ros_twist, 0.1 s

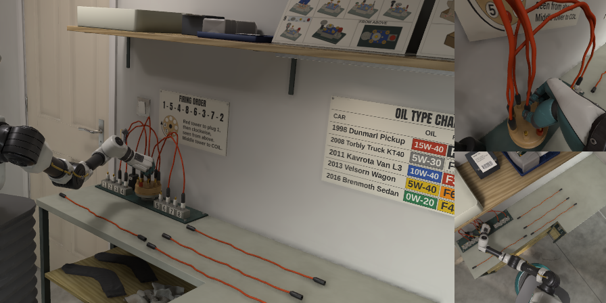R 753 -285 934, 61 1 -79, 10 -99 6, 3, tips 17 34 124, 17 58 126, 6 46 63, -11 44 55, -22 42 51. Base. Camera -1237 -1083 1595, 94 21 -25, 24 -97 6

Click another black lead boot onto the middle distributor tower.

twist: {linear: {x: 0.001, y: 0.002, z: 0.003}, angular: {x: -0.04, y: 0.01, z: -0.01}}
gripper: {position: 0.000}
thumb: {thumb_x: 0.011, thumb_y: 0.040, thumb_z: -0.020}
index: {index_x: 0.010, index_y: -0.030, index_z: -0.020}
middle: {middle_x: 0.000, middle_y: 0.000, middle_z: 0.000}
ring: {ring_x: 0.000, ring_y: 0.000, ring_z: 0.000}
little: {little_x: 0.000, little_y: 0.000, little_z: 0.000}
cmd_vel: {linear: {x: 0.000, y: 0.000}, angular: {z: 0.00}}
